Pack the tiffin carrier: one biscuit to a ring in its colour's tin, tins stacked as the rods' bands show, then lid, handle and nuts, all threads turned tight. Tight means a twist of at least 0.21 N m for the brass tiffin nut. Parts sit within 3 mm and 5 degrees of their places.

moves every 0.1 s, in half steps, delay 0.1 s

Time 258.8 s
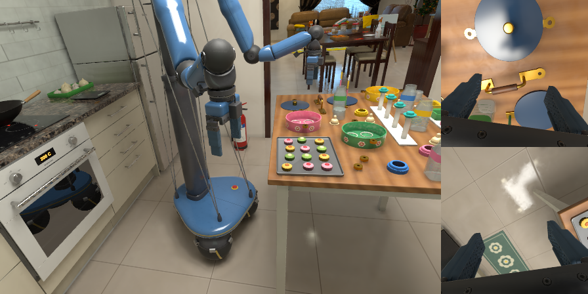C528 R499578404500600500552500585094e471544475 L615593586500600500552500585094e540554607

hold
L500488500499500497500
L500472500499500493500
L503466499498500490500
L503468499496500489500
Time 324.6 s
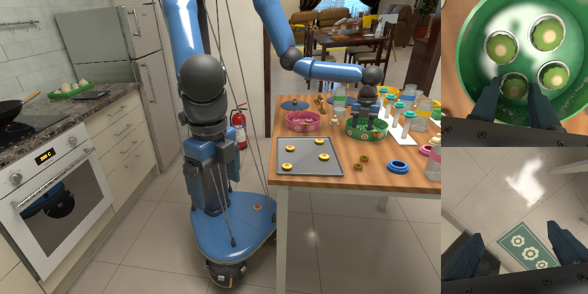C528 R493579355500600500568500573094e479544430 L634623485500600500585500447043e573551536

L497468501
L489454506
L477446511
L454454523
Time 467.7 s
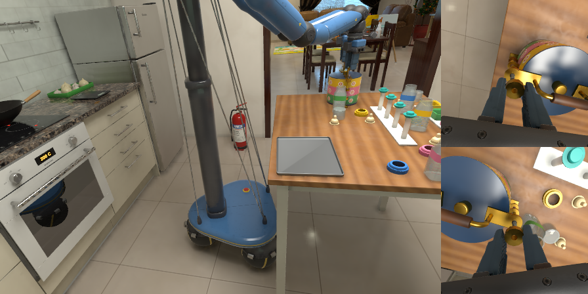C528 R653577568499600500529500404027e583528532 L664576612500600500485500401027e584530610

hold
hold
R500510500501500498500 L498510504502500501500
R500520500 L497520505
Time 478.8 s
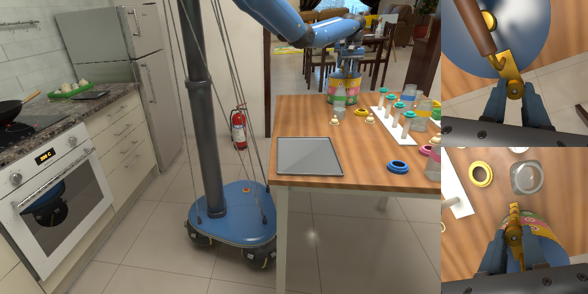C528 R653586568500600500409500542025e582529532 L663586613500600500436500576025e584531610

R496500498500604500500 L497500501500604500500
R496500498500602500500 L497500501500604500500
R496500498500602500500 L497500501500602500500
R496500498500602500500 L497500501500602500500
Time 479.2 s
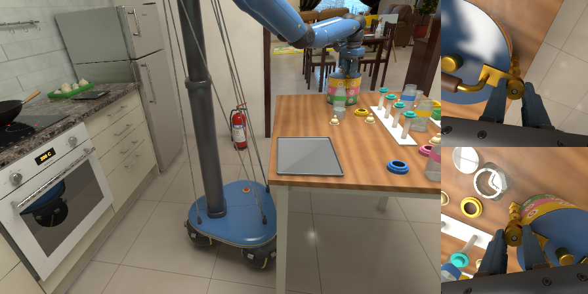C528 R653586568500600500466500594025e582529531 L663586613500600500510500600025e584531610

R496500498500602500500 L497500501500602500500
R496500500500602500500 L497500501500602500500
R496500500500602500500 L497500501500602500500
R496500500500602500500 L497500501499602502500
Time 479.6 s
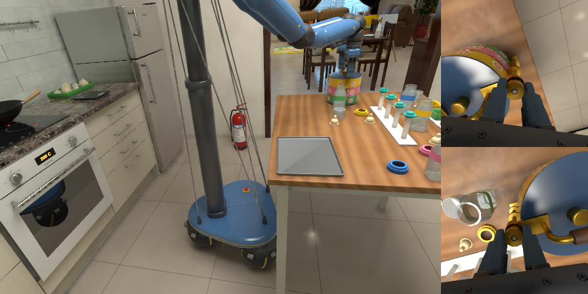C528 R653586568500600500543500590025e582529531 L663586613500600500577500564025e584531610

R496500500500604500500 L497500501499604502500
R497500501502604501500 L497500501500604500500
R497500501502602501500 L497500501500602500500
R497500501500602500500 L499500502499602502500
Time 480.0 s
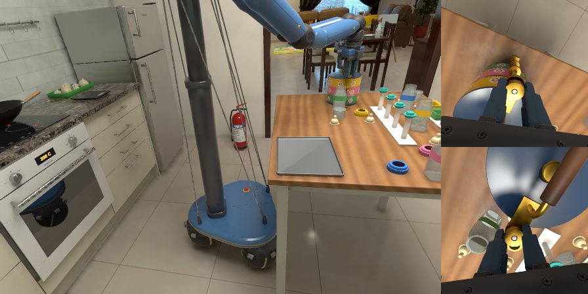C528 R653586568500600500594500533025e582529531 L663586613500600500600500490025e584531610

R497500501500602500500 L499500502499602502500
R499500502500602500500 L499500502500602500500
R499500502500602500500 L499500502500602500500
R499500502500596500510 L499500502500596500510
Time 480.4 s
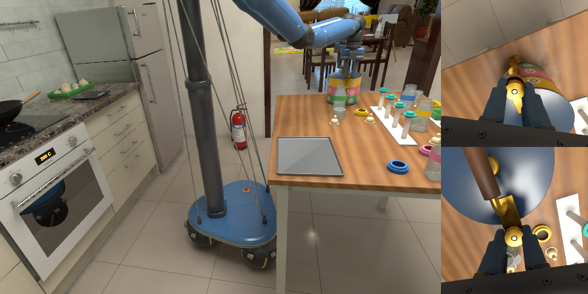C528 R653586568500600500590500457025e582529531 L663586613500600500563500423025e584531610

R499500502500558500509 L499500502500560500509
R499500502500520500500
hold
L499500502500500500500
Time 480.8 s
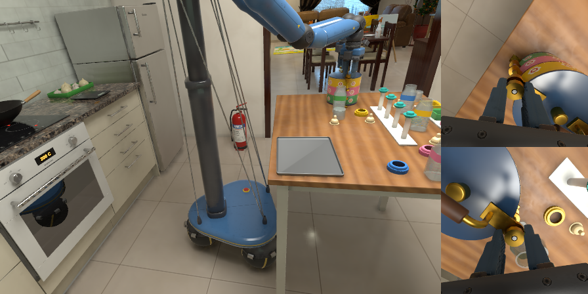C528 R653586568500600500561500421035e582529531 L663586613500600500522500403026e584531610

hold
R500498500500492500500 L498498499500492500500
R501498498500456500500 L499498497500456500500
R499500497500418500500 L501498498500418500500
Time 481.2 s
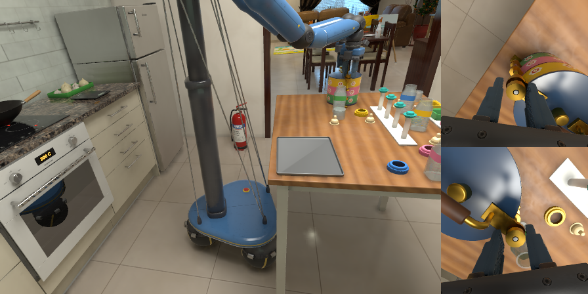C528 R653586568500600500563500423034e582529532 L663586613500600500525500403034e584531610

R498500499500400500500 L500498500500400500500
R500500500500398500500 L499500502500398500500
R500498500500398500500 L500500500500398500500
R500498500500398500500 L498498499502398501500
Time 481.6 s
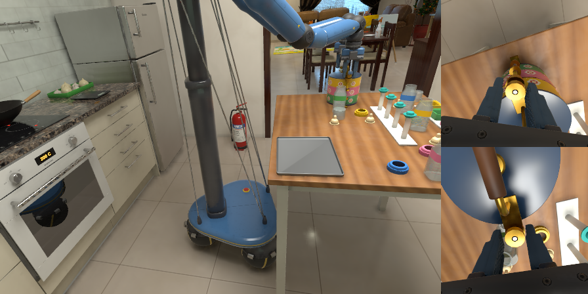C528 R653586568500600500598500482034e582529531 L663586613500600500581500442034e584531610

R500500500500398500500 L498498499502398501500
R498500499500398500500 L500500500501398498500
R498498499500398500500 L500500500501398498500
R499498502500398500500 L498498499500398500500
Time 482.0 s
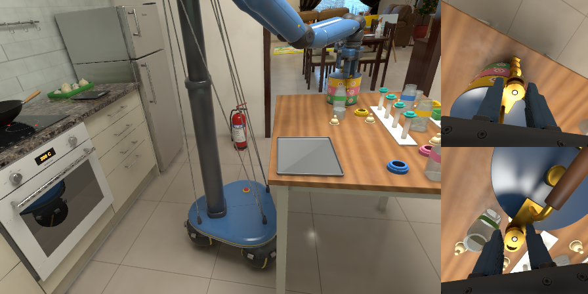C528 R653586568500600500583500556034e582530531 L663586613500600500599500516034e584531610

R499498502500396500500 L500498500500398500500
R500500500500396500500 L500498500500398500500
R500500500500398500500 L500500500500396500500
R500498500500398500500 L500500500500396500500
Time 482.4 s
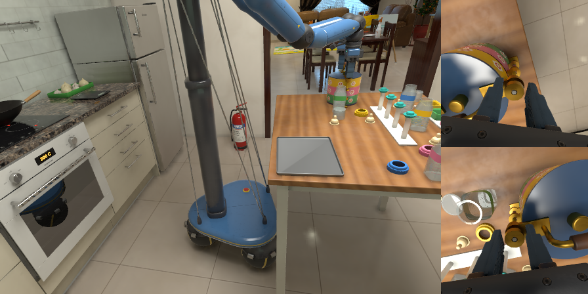C528 R653586568500600500518500598034e582530531 L663586613500600500558500581034e584531610

R498498499500398500500 L498498499500398500500
R498500499500398500500 L498498499500398500500
R498500499500398500500 L500500500500398500500
R500498500500398500500 L500500500500398500500
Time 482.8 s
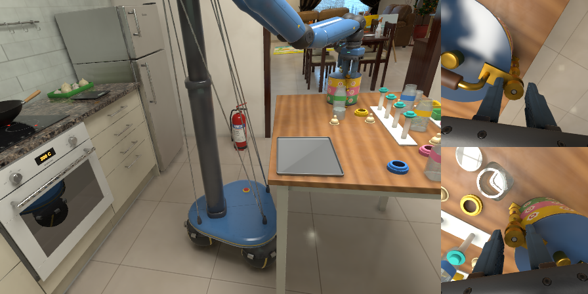C528 R653586568500600500443500582034e582530531 L663586613499600500483500599034e584531610

R500498500500398500500 L500498500500398500500
R500500500501398498500 L500498500502398501500
R500500500501398498500 L500498500502398501500
R500498500498398499500 L498500499501398498500
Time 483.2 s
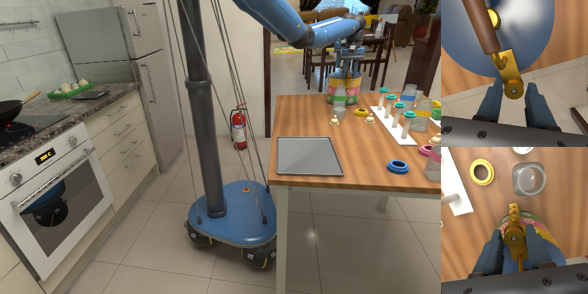C528 R653586568500600501402500518034e582530531 L663586613499600500418499558034e584531610

R500498500498396499500 L497500501501396498500
R498500499500398500500 L497500501500398500500
R498500499500398500500 L500498500500398500500
R500498500500396500500 L500498500500398500500
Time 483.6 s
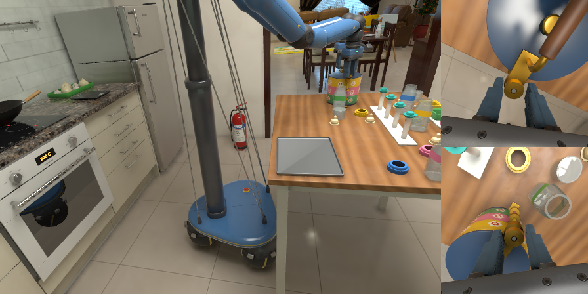C528 R653586568500600500418500443034e582529531 L663586613499600500402499483034e584531610

R500498500500398500500 L500498500501398498500
R500500500500398500500 L500500500501398498500
R498500499501398498500 L498500499500396500500
R498498499501404498500 L498498499500404500500
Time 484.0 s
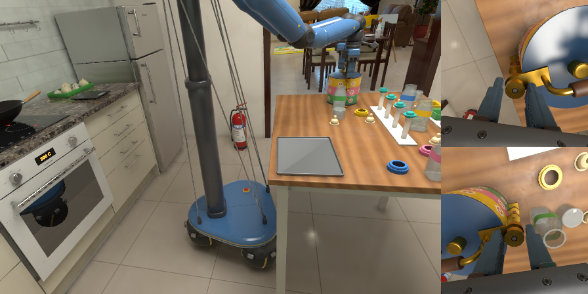C528 R653586568500600500483500401034e582529531 L663586613500600500443500418034e583531610

R500498500500440500500 L500498500500442500500
L500500500500480500500
R500500500
R498500499500500500485 L500500500500500500485
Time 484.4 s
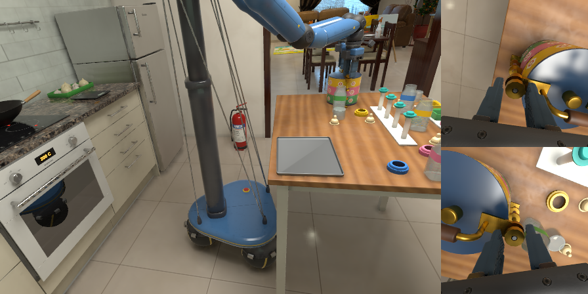C528 R653585568500600500529500404034e582529531 L663586613500600500486500401034e584531610

hold
hold
hold
hold
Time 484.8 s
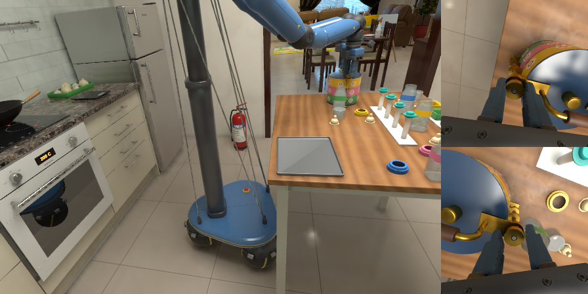C528 R653586568500600500529500404034e582530531 L663586613500600500486500401027e584531610

R500500500
hold
hold
R500500500500544500500 L499498502500544500500
R500500500500588500500 L499498502500588500500
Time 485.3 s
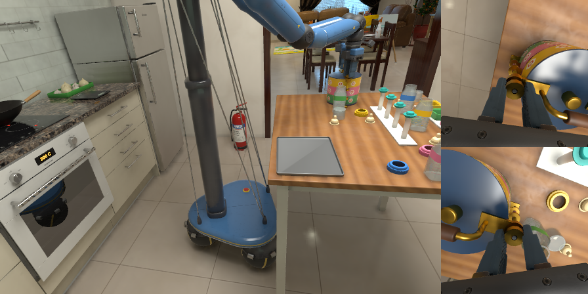C528 R653586568500600501525501403027e582530531 L663586613500600500481500402027e584531610

R500500500500602500500 L500498500500602500500
R500500500500604500500 L500498500500604500500
R501500498500602500500 L498498499500604500500
R501500498500602500500 L497498501500602500500
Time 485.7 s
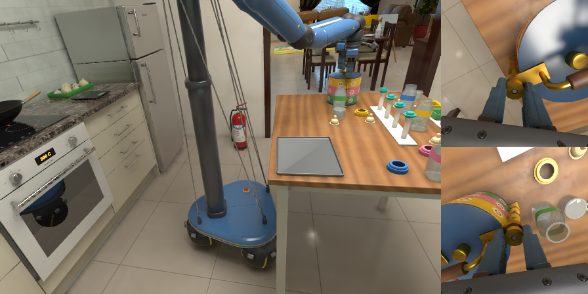C528 R653586568500600500449501414027e581530531 L663586613500600500418500443027e584531610

R499500497500604500500 L497498501500602500500
R499500497500602500500 L500498500500602500500
R499500497500602500500 L498498499500602500500
R499500497502604501500 L497498501500602500500
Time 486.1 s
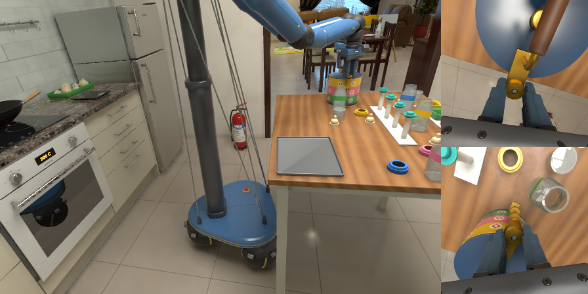C528 R653586568501600500403501475027e581530531 L663586613500600500402500518027e584531610

R499500497502602501500 L497498501499602502500
R497500497500602500500 L498498499499604502500
R497500497499602502500 L498498499500604500500
R496500498499604502500 L497498501500602500500
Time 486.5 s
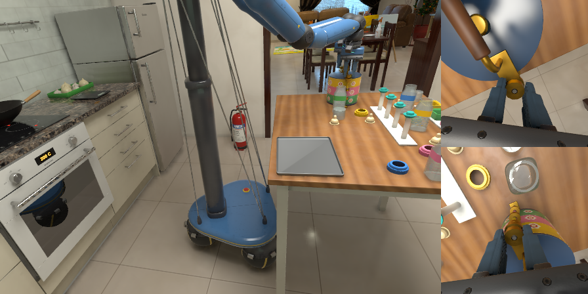C528 R653586568501600500414500551027e581530531 L663586613500600500444500583027e584531610

R496500498499604502500 L497498501500602500500
R496500498502602501500 L497498501500602500500
R496500498502602501500 L497498501500602500500
R496500498501602503500 L497498501499604502500
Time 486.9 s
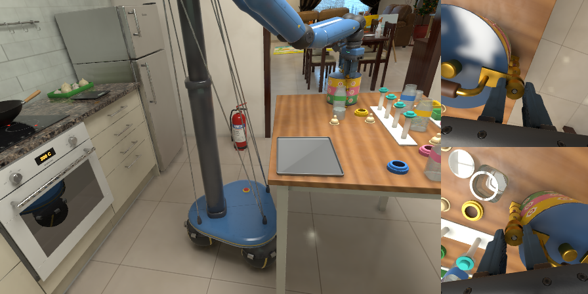C528 R653586568501600500476500597027e582530531 L663586613500600500519500598027e583531610

R496500498501602503500 L497498501499602502500
R496500500502602501500 L497498501500602500500
R496500500500602500500 L497498501500602500500
R496500500500602500500 L497498501499602502500
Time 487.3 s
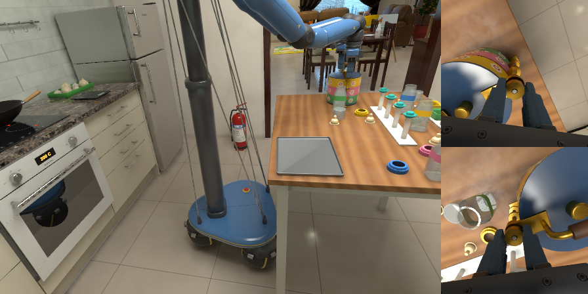C528 R653586568500600500551500586027e582529531 L663586613500600501583500556027e584531610

R496500500502604501500 L499498502499602502500
R496500500502602501500 L499500502500602500500
R497500501500602500500 L499500502500604500500
R497500501500602500500 L499500502500602500500
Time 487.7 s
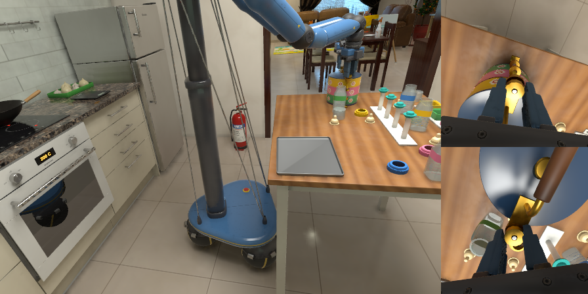C528 R653586568500600500597500524027e582530531 L663586613500600500598500480027e584531610

R497500501500602500500 L499500502500602500500
R499500502500602500500 L499500502499602502500
R499500502500602500500 L499500502499602502500
R499500502500596500510 L499500502500596500510
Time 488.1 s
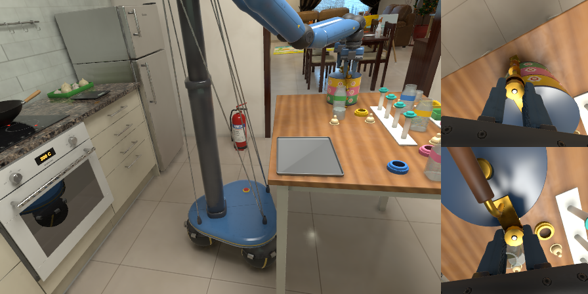C528 R653586568500600500586500448027e582530531 L663586613499600500555501417027e584531610

R499500502502560501507 L499500502500560500507
hold
R500500500500502500500
R500500500500492500500 L500498500500492500500
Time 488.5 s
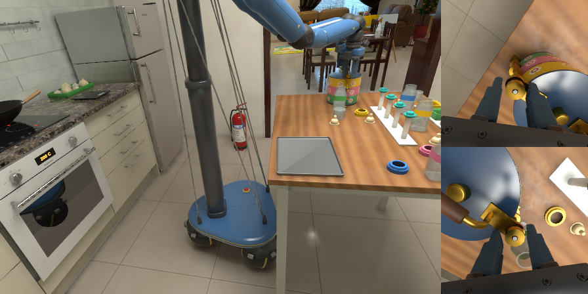C528 R653586568500600500561500421037e582530531 L663586613499600500522501402037e584531610

R500498500500456500500 L501498498500456500500
R500498500500418500500 L499498497500418500500
R498500499500400500500 L498498499500402500500
R498500499500398500500 L500500500500398500500
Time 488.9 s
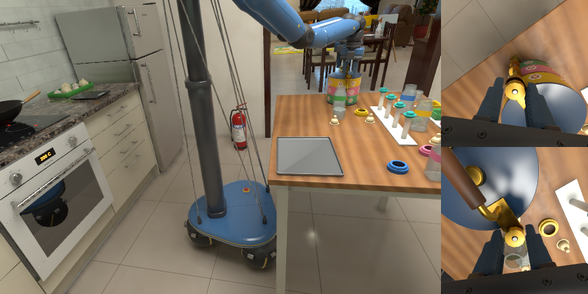C528 R653586568500600500589500454034e582529531 L663586613499600500560501420034e584531610

R500500500500398500500 L500500500500396500500
R500498500500398500500 L500500500502398501500
R500498500500398500500 L498500499502398501500
R498500499500398500500 L498498499501398498500
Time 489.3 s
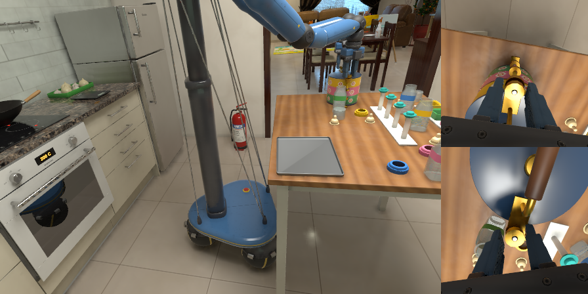C528 R653586568500600500595500530034e582529531 L663586613499600500599501487034e584531610

R498500499501396498500 L498498499501398498500
R498500499501398498500 L500500500500398500500
R500498500500398500500 L500500500500396500500
R502498501498398499500 L499498502500396500500
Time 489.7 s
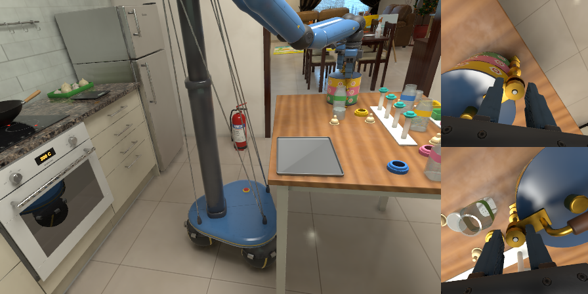C528 R653586568500600501546499589034e581530531 L663586613500600500579500561034e584531610

R500500500498398499500 L500498500500398500500
R498500499500396500500 L500500500500398500500
R500498500500398500500 L500500500500398500500
R500498500500398500500 L498498499500398500500
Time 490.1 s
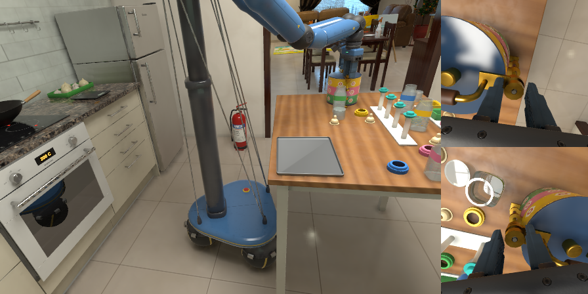C528 R653586568500600500469500595034e581530531 L663586613500600500512500599034e584531610

R500498500500398500500 L498498499500398500500
R498500499500398500500 L500500500502398501500
R500500500498398499500 L500500500502398501500
R500500500498398499500 L500500500501398498500
